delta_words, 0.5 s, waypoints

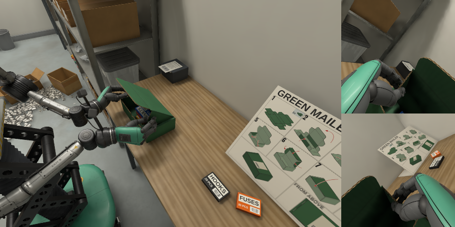R -70 486 441, 57 18 80, 82 -10 -56, 0, tips 17 41 123, 23 57 127, 5 54 125, -10 42 56, -22 41 51. L -182 489 602, 95 18 26, 25 11 -96, 1, tips 18 -42 123, 21 -60 126, 6 -57 127, -10 -42 56, -22 -42 50. Base. Camera 1394, 1 72 70, 100 -1 0

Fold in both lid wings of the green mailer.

R right 3 down 4 away 1 tipnear 1 ccw 1 tipleft 1 open 3t500499500i500501500m500502500r500500500l501499500 L down 3 away 2 tipnear 1 cw 2 tipleft 1 close 1t502474487i499521491m499519490r500501501l501500500
